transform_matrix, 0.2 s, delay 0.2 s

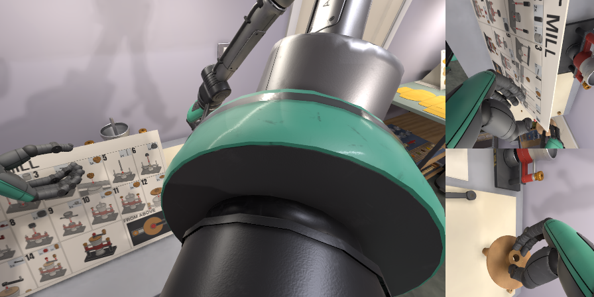R 231 -599 201, -26 -48 -84, 97 -10 -24, 21, tips 15 28 124, 23 65 125, 6 63 125, -10 43 56, -22 42 51. L 418 -287 284, -27 -95 -17, 1 -18 98, 30, tips 15 -24 124, 21 -69 126, 4 -69 125, -12 -70 122, -28 -72 109. Base. Head -73 38. Camera 43 -83 564, 20 -76 -62, -96 -29 4
right matrix: -0.029 0.966 -0.256 0.231 0.874 -0.100 -0.475 -0.599 -0.485 -0.238 -0.842 0.201; gripper: 0.021; thumb: 0.015 0.028 0.124; index: 0.023 0.065 0.125; middle: 0.006 0.063 0.125; ring: -0.010 0.043 0.056; little: -0.022 0.042 0.051
left matrix: 0.962 0.012 -0.273 0.418 -0.267 -0.183 -0.946 -0.287 -0.061 0.983 -0.173 0.284; gripper: 0.030; thumb: 0.015 -0.024 0.124; index: 0.021 -0.069 0.126; middle: 0.004 -0.069 0.125; ring: -0.012 -0.070 0.122; little: -0.028 -0.072 0.109
base: 0.000 0.000 0.000
head: -1.279 0.660

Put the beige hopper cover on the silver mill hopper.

right matrix: 0.046 0.983 -0.179 0.326 0.930 -0.108 -0.352 -0.575 -0.365 -0.150 -0.919 0.241; gripper: 0.006; thumb: 0.017 0.046 0.119; index: 0.022 0.055 0.122; middle: 0.006 0.055 0.122
left matrix: 0.962 0.012 -0.274 0.419 -0.267 -0.183 -0.946 -0.286 -0.062 0.983 -0.172 0.283; index: 0.021 -0.068 0.125; little: -0.027 -0.072 0.109
